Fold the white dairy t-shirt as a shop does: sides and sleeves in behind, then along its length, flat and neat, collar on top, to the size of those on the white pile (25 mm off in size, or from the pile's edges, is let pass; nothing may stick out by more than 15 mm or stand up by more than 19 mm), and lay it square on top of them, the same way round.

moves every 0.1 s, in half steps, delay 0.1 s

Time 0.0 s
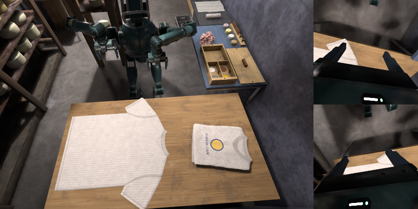C558 R417693462500600500600500509110e360656506 L502706448500600500599500510110e558664497

hold
R500496500 L500496500
R500486500e500486500 L500486500e500486500
R500474500e500472500 L500474500e500472500
R500462500e500462500 L500462500e500462500
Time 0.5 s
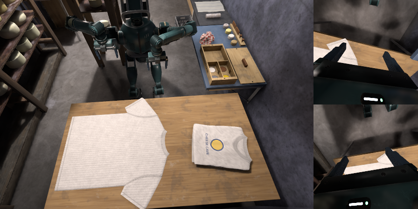C558 R417690462501600501600499509110e360654507 L502704448500600500599500510110e558663497

R500454500e502458500 L500452500e498458500
R500450500e502456500 L500448500e498456500
R500456500e500458500 L500456502e500458500
R500456500e500458500 L500458500e500458500
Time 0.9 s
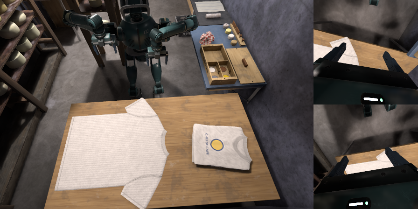C558 R417680462501600500600499509110e360646507 L502694448500600500599500510110e557654497

R500458500e500458500 L500458500e500458500
R500458500e500458500 L500460500e500458500
R500460500e500460500 L500460500e500458500
R500460500e500460500 L500460500e500460500
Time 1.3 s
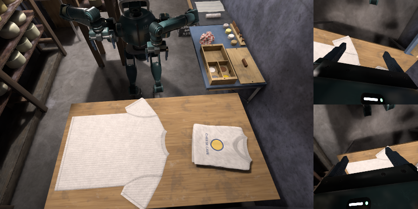C558 R417671462500600500600499509110e360636507 L502685448500600500599500510110e557645497

R500464500e500462500 L500462500e500462500
R500462500e500462500 L500462500e500462500
R500462500e500462500 L500462500e500462500
R500464500e500462500 L500464500e500462500
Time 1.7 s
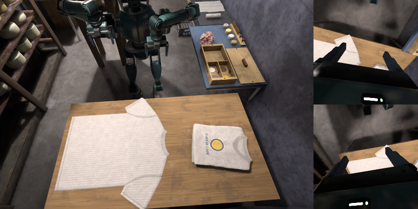C558 R417662462500600500600499509110e360628507 L502676448500600500599500510110e557636497

R500466500e498462500 L500466500e500462498
R500472500e496462500 L500472500e502464498
R500482500e496474500 L500482500e502474498
hold
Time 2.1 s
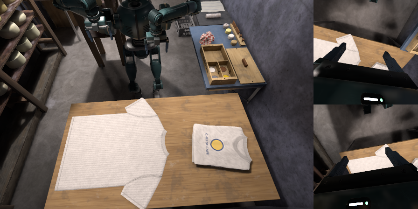C558 R417655462500600500600500509110e360619507 L502669448500600500599500510110e558628497

hold
hold
L500498500
hold
B500499500
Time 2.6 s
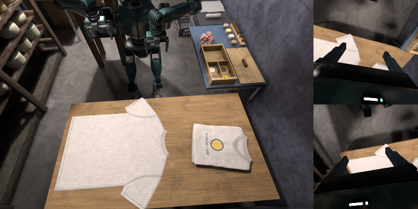C558 R417655462500600501600499509110e360618506 L502669448500600500599500510110e558626497

R500500500 B501496500
B503492499
B505487499
B507482499
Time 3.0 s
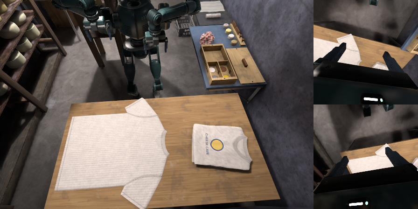C558 R415655461500600500600500509110e358618506 L500669447500600500600500510110e556626496

B509478499
B510474499
B511471498
B512468498
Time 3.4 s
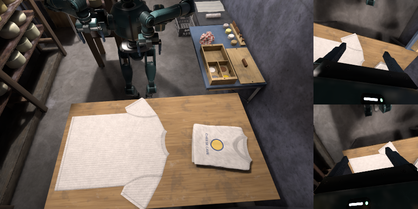C558 R405655457500600500600500509110e349618502 L490669442500600500600500510110e547626491

B512466498
B513464498
B514464498
B514463498
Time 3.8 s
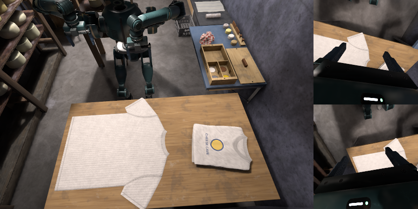C558 R389655450500600500600500508110e335618496 L474669435500600500600500509110e533626484

B513463498
B513464498
B513466498
B512467498
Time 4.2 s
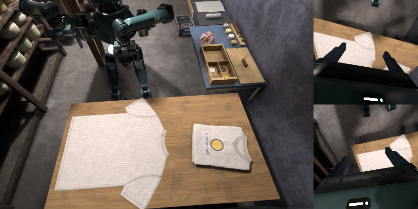C558 R373655443501600500600499507110e319618489 L458669428500600500600500508110e516626476

B511470498
B510473498
B509477499
B508480499
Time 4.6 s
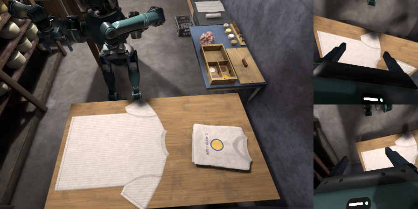C558 R360655438501600500600499507110e305618484 L445669422500600500600500508110e503626470

B506485499
B504489499
B502494500
hold
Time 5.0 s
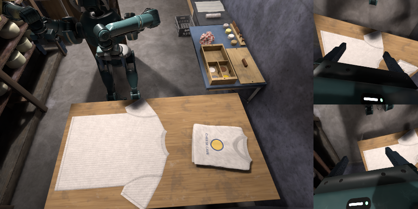C558 R354655435501600501600499507110e298618481 L439669419500600500600500507110e496626466

hold
R501514492500506500460 L506512500500494500460
R497528484500514500460 L508524499500486500460
R496538478500518500460 L510534497500482500460
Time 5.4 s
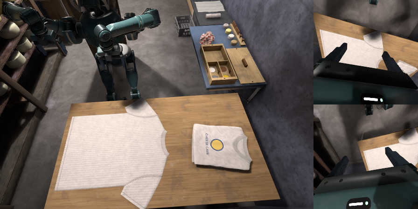C558 R354657434501600501600499503105e298618480 L440670419500600500599500511100e496627466

R496542474500520500460e492522477 L512536497500480500460
R496546472500522500460 L514538499500478500460
R496550470500524500464 L512542497500476500500
R496552470500526500500 L514546497500474500500
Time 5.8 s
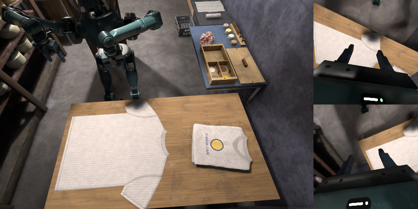C558 R353667428500600501599500488069e297622476 L442679418500600500596500526064e499629466

R494556467500528500500 L516548497500474500500
R495560463498530500500 L518552497500472500500e514512503
R495564461498530500500e498528472 L518556497500470500500e514512503
R495566460500532500500 L518556497500468500500e514514501
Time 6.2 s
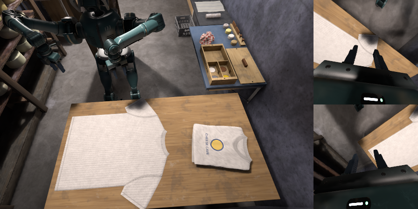C558 R352680421500600500594500466046e297625472 L446690418500600500589500546047e502632466

R495568460500534500500 L520558498500468500500e514518499
R495570460498534500500e502534468 L520558496500468500500e514518499
R495570458498534500500e501542464 L520562498500466500500e512518499
R493572457500534500500e509532467 L520562496500464500500
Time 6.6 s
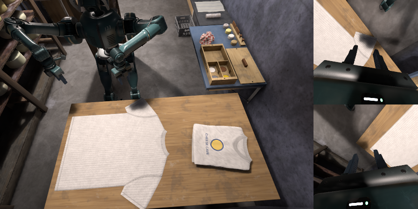C558 R351695412500600500582500443046e298632464 L450703417500600500575500567047e505636466

R495572458500534500500e510534469 L520562498500466500500
R495572458498534500500e509542467 L520560498500466500500
R495570458498534500500 L520560496500466500500
R495568458500534500500 L520560496500466500500
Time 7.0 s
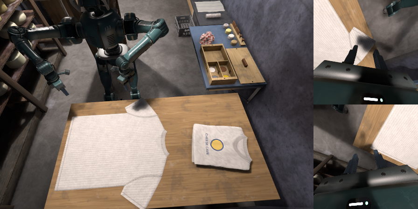C558 R350711403500600500565500424046e300640457 L455716416500600500554500584047e507640465

R495568460500534500500 L520560498498468500500
R497568460498532498500e514542473 L520556498498468500500e514536497
R497564462498530498500e512546475 L518554497500470502500e512540495
R495562463500530500500 L516552497500470500500e508532495
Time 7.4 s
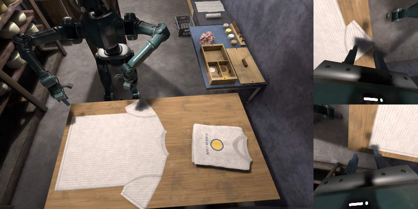C558 R349726394500600500544500410046e304648450 L459729416500600500532500595047e509646464

R497558466498528500500 L516550497500472500500
R496554468498526500500 L516546497500474500500e508532497
R496550470500526500500 L514542497500476500500e510536499
R496546474500524500500 L512540497500478500500
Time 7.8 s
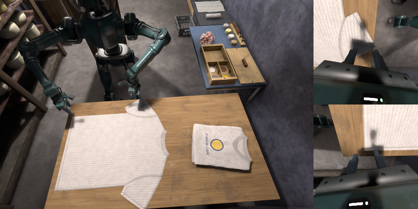C558 R348738386500600500524500403046e308656445 L463740415500600500512500599047e511653463

R496544476500520500500 L512536497500480500500
R498538478498518500500 L510532499500482500500
R499532482498516500500 L508528499498486500500
R499518490 L506516498498492500500
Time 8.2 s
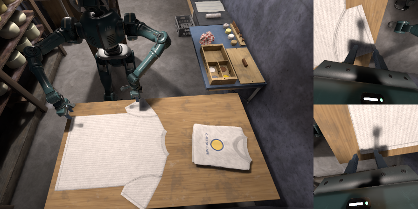C558 R347748381500600500508500400046e313663441 L465748415500600500497500600047e512659462

R498506496500502500500 L502504500500496500500
L500500500
L500500500
L500502500
R496512500 L500512502
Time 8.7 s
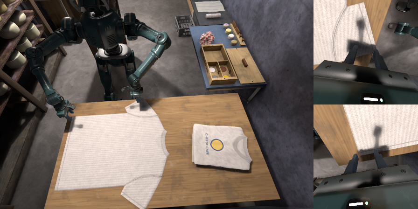C558 R347749380500600500506500400046e315664441 L466749414500600500494500600047e512660462

R492524501 L500524502
R488536503 L500536502e500526496
R486540503 L500540504e506536500
R486538501 L502538504
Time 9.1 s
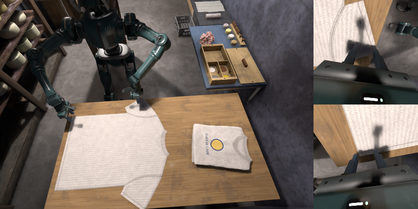C558 R345754381500600500506500400046e314667441 L466754415500600500494500600047e511663461

R488530501 L502530502
R494518502 L500516500
hold
hold
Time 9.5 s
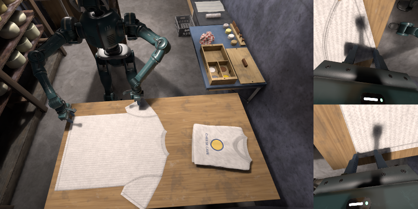C558 R343760381500600500506500400046e314671440 L466761415500600500494500600047e511668461

R500504500 L500506502
R500512500 L500512500
R500516500 L500516500
R500518500 L500516500
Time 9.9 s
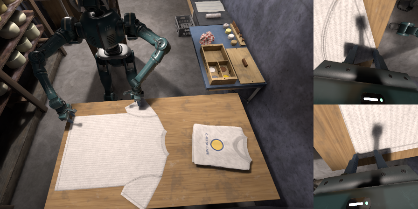C558 R343762381500600500506500400046e314671440 L466762415501600500494500600047e511668461

R500516500 L498516500
R500514500 L498514500
L500508500500500500497
L500506500500500500509
